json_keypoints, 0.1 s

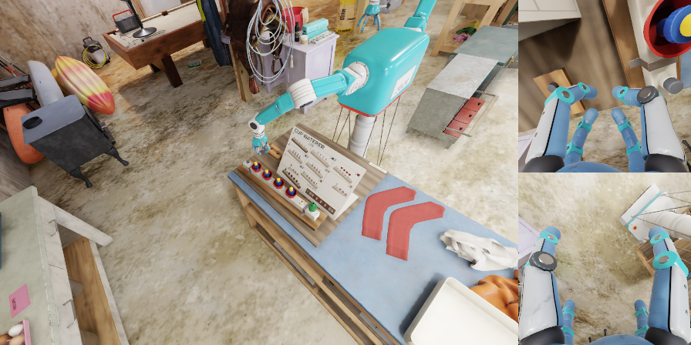R 310 -375 1235, 1 1 -100, 1 100 1, 126, tips 0 -73 123, 72 0 123, 0 72 123, -72 0 123. L 252 686 950, 2 1 -100, -43 90 0, 30, tips 0 22 123, 22 0 123, 0 -21 123, -22 0 123. Base. Camera -470 1189 1849, 53 -34 -78, -66 -74 -14
{"right": {"points": [308.0, -376.3, 1355.3, 308.5, -447.7, 1234.3, 310.5, -301.6, 1236.4], "thumb": [0.0, -72.6, 123.2], "index": [72.4, 0.0, 123.3], "middle": [0.0, 72.4, 123.3], "ring": [-72.5, 0.0, 123.2]}, "left": {"points": [250.4, 684.5, 1069.7, 241.8, 708.3, 949.8, 263.1, 663.1, 949.7], "thumb": [0.0, 22.1, 123.0], "index": [21.6, 0.0, 122.7], "middle": [0.0, -21.3, 122.8], "ring": [-22.2, 0.0, 123.2]}, "base": [0.0, 0.0, 0.000]}

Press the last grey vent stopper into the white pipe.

{"right": {"points": [308.1, -376.1, 1355.3, 308.6, -447.4, 1234.3, 310.7, -301.3, 1236.4], "thumb": [0.0, -72.5, 123.2], "index": [72.3, 0.0, 123.3], "middle": [0.0, 72.3, 123.3], "ring": [-72.3, 0.0, 123.3]}, "left": {"points": [244.3, 639.4, 1051.6, 238.2, 662.8, 931.4, 254.5, 614.8, 931.9], "thumb": [0.0, 21.6, 123.2], "index": [21.9, 0.0, 122.3], "middle": [0.0, -22.4, 122.8], "ring": [-22.0, 0.0, 123.3]}}
